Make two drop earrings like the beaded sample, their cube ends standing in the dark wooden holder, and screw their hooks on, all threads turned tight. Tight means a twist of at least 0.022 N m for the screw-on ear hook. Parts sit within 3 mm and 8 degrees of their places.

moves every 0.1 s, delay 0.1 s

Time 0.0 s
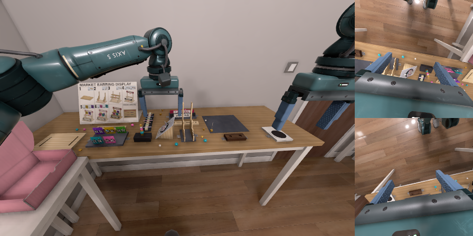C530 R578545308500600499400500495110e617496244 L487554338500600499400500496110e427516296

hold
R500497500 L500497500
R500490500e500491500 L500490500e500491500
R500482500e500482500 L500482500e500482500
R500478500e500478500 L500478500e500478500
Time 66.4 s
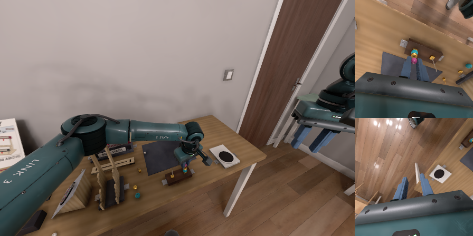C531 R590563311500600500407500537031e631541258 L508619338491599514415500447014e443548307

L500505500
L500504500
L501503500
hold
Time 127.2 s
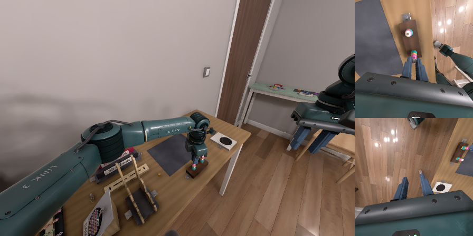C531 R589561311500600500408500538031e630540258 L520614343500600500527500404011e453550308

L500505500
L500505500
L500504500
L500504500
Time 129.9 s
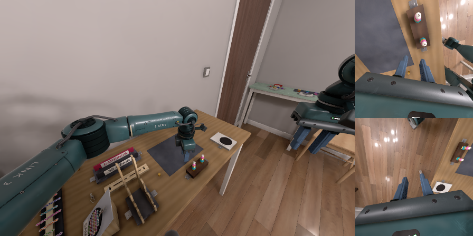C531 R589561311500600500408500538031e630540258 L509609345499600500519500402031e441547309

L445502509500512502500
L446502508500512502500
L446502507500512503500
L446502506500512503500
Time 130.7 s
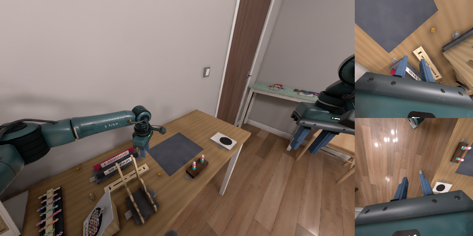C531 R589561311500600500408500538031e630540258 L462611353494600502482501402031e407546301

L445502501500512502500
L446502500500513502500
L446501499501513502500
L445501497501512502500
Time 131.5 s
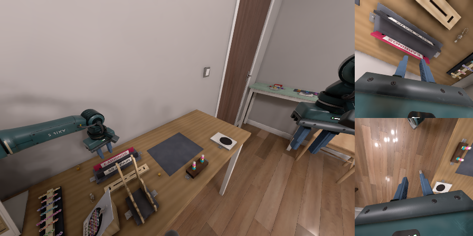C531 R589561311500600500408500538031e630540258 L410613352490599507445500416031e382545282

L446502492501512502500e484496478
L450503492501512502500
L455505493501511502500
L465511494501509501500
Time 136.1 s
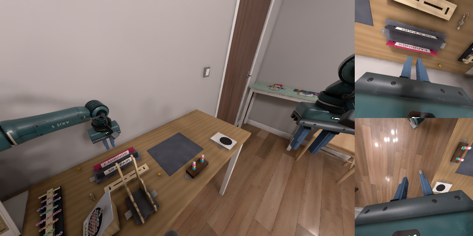C531 R589561311500600500408500538031e630540258 L422603357488599513425500434013e386542286

L554497499e524495520
L554499498
L554499496
L553499495
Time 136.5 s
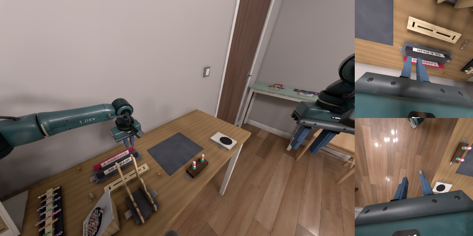C531 R589560311500600500408500538031e630540258 L446601356488599513425499434013e397540295

L553500494
L554501494
L554502493
L553502492
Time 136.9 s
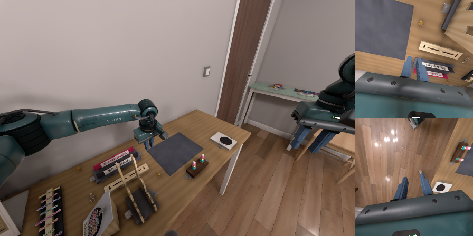C531 R589561311500600500408500538031e630540258 L470602353488599512425499434013e411540303

L553502491
L553502491
L552502491
L552503491
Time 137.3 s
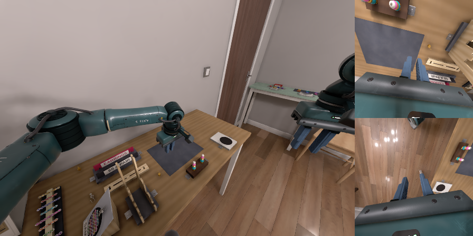C531 R589561311500600500408500538031e630540258 L490602349488599512425499434013e429541309

L550503492
L546503493
L537505494
L528507495
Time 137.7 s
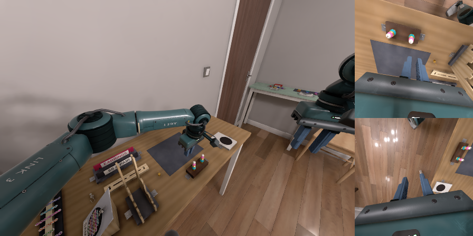C531 R589561311500600500408500538031e630540258 L514604345488599512425499434013e449542309

L516508497
L506508499
L501505500
hold
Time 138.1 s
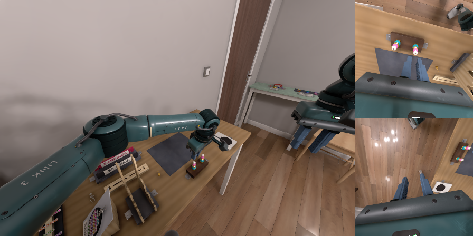C531 R589561311500600500408500538031e630540258 L520607344488599513425499434013e457545308

hold
L495500503500500499514
L488501505
L478501509501500501500
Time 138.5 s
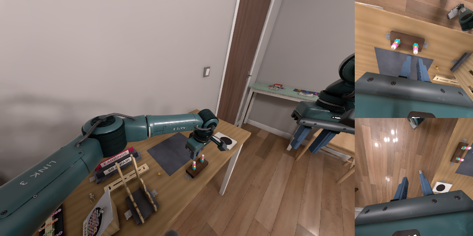C531 R589561311500600500408500538031e630540258 L519607344489599513425500434016e456545308

L468501514501499501500
L460501518501498501500
L453502519501498501500
L450502518501499501500
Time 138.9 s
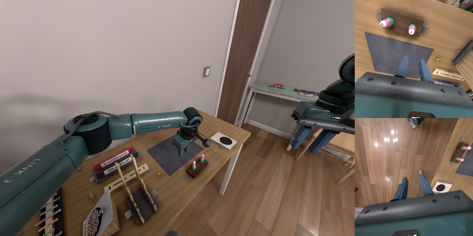C531 R589561311500600500408500538031e630540258 L504608351488598514426500433027e446544309

L449502517501499501500
L450502516501498502500
L450502514502498502500
L449502512502498501500
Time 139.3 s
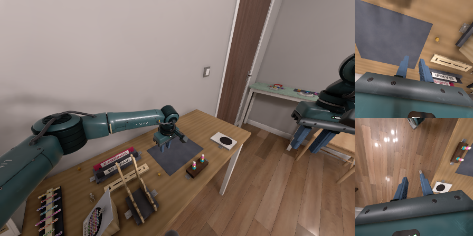C531 R589561311500600500408500538031e630540258 L482609358485598515428500431027e430544309

L447502510501498501500
L447502508501498502500
L448502505501498502500
L448502503501498502500
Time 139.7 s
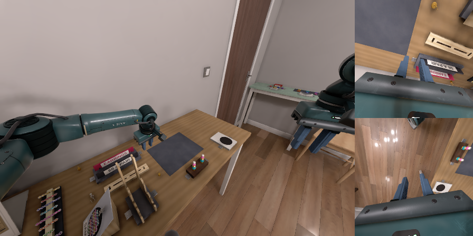C531 R589561311500600500408500538031e630540258 L459610363483597517429500429027e414543304

L448502501501498501500
L447502499502498501500
L447502496502498502500
L447502494501498502500
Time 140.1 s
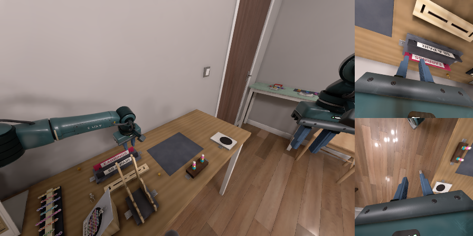C531 R589561311500600500408500538031e630540258 L435611363481596519432501427027e400543297

L448502493501498502500
L449502490e473495476
L449502488501498501500e475496475
L449502486501498501500
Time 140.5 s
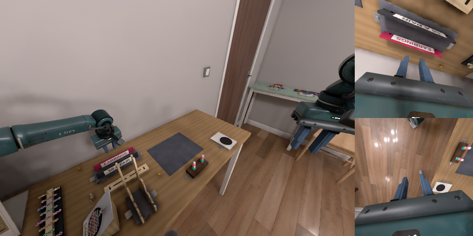C531 R589561311500600500408500538031e630540258 L412612359478596520433500425027e387543287

L449503484501498502500
L451502483501498502500
L453502482501498502500
L458505484
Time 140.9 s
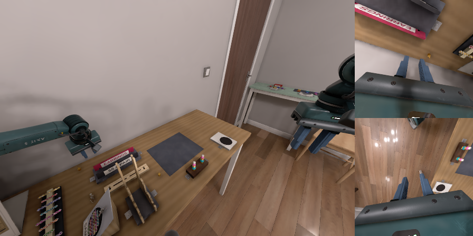C531 R589561311500600500408500538031e630540258 L390613353475595521436500423027e377543275

L465510486501499501500
L475516490
L486519494
L493516498
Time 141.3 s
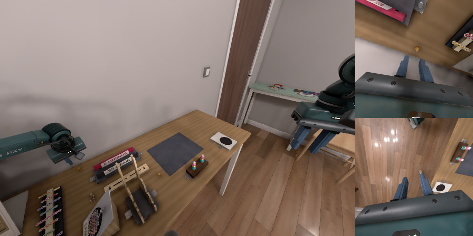C531 R589561311500600500408500538031e630540258 L377618347474594522437500423027e372544266

L498511500
L500505500
hold
L500500500
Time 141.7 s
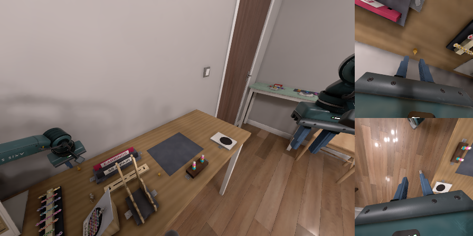C531 R589561311500600500408500538031e630540258 L376622347474594522437500423027e372546266

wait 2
L500503500
L499508501
L498513501
L498517501
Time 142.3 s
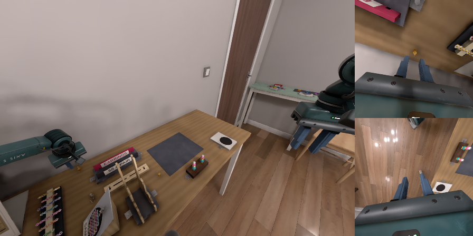C531 R589561311500600500408500538031e630540258 L375625347474594522437500423027e372546266

L498518501
L498516502
L499512501
L500507501
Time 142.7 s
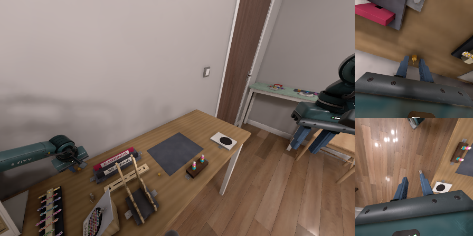C531 R589561311500600500408500538031e630540258 L374632348474594522437500423027e373549268

hold
L499501500
hold
hold
L500500500500499500482
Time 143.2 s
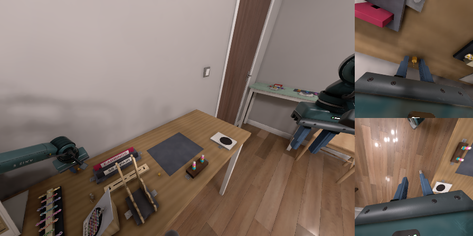C531 R589561311500600500408500538031e630540258 L374633348474594522437500423027e374550269

hold
hold
hold
L500499500
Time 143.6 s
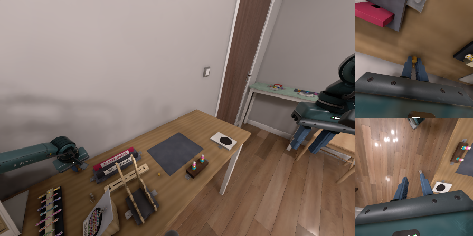C531 R589561311500600500408500538031e630540258 L374633348474594522437500422011e374550269

L500494500
L500487500500500500497e498492497
L501475500e497488496
L504464500500501500500
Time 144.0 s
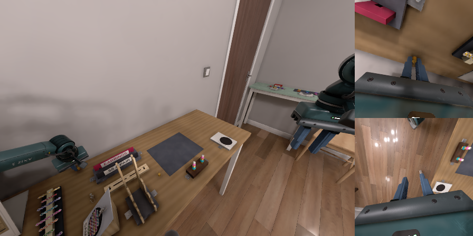C531 R589561311500600500408500538031e630540258 L374630348474594522437500422011e373548268

L511458499500502500500
L520455499500503500500
L531459500500507500500
L540467500500510500500
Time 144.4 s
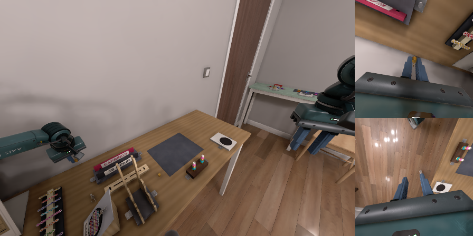C531 R589562311500600500408500538031e631540258 L378616348474594522436501424011e371543265

L546473500499511501500
L549476500499512500500
L551479500500512500500e508490514
L551482499500511500500e511489518
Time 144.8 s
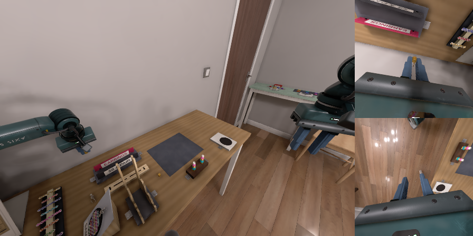C531 R589562311500600500408500538031e631540258 L399600348478594526423500436011e373540268

L551483499500511500500
L552485500500512500500
L553488500500512500500
L554490500500512499500
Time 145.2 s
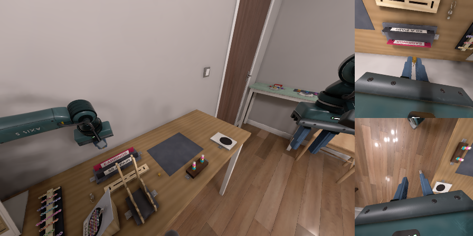C531 R589561311500600500408500538031e630540258 L421592347482594530413500450011e378535276

L553492499500512499500
L554494499500513500500e526492526
L555497499500512500500
L555499500500512500500
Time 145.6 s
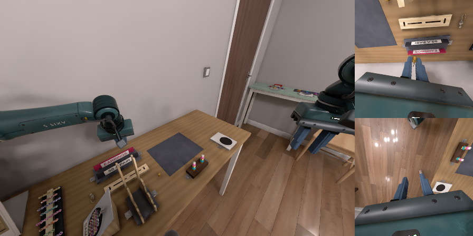C531 R589561311500600500408500538031e630540258 L445589346489594533405500467011e388533287

L555502499500512500500
L554504499500512500500
L554507499500512499500
L553509499500512499500
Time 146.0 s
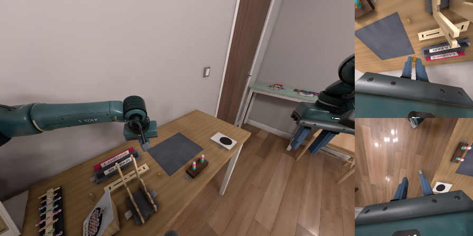C531 R589561311500600500408500538031e630540258 L469589346494594534401499485011e403532298

L553511499500512500500
L553513499500512500500
L553515499500512500500
L551517499500511500500
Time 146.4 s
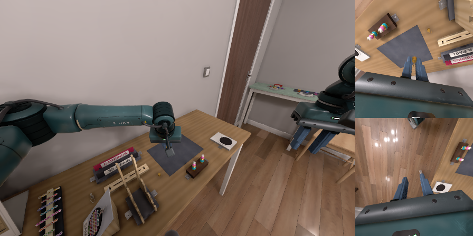C531 R589561311500600500408500538031e630540258 L492594345501594534400500503011e420535306

L548518499500510499500
L543517499500510499500
L534517499500508500500
L525516500501506500500
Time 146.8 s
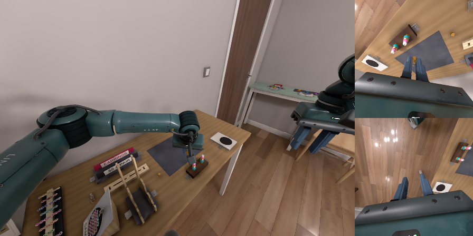C531 R589561311500600500408500538031e630540258 L514601344506594533402500519011e437540309

L513513500
L505509500
L501505500
hold
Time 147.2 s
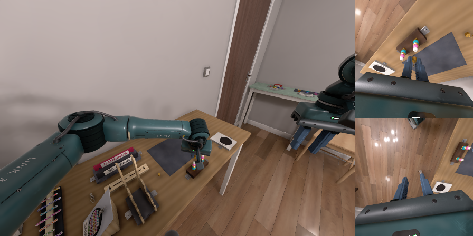C531 R589561311500600500408500538031e630540258 L521607344508594533403500524011e443543309

hold
hold
L499504500
L499508500
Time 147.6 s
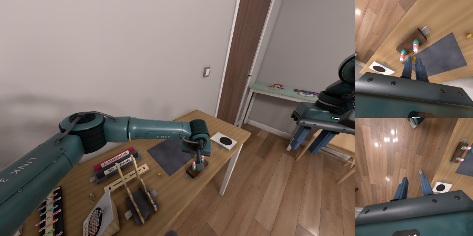C531 R589561311500600500408500538031e630540258 L521608344508594534403500524011e444543310

L499509500
L500508500
L500505500
hold
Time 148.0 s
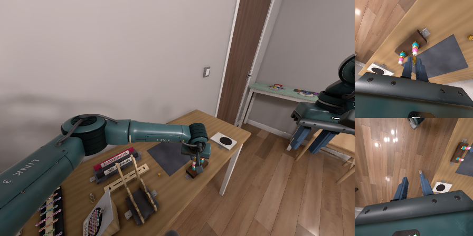C531 R589561311500600500408500538031e630540258 L520611344508594534403500524011e443545309

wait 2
L499501500
L499503500
L500504500
L500504500
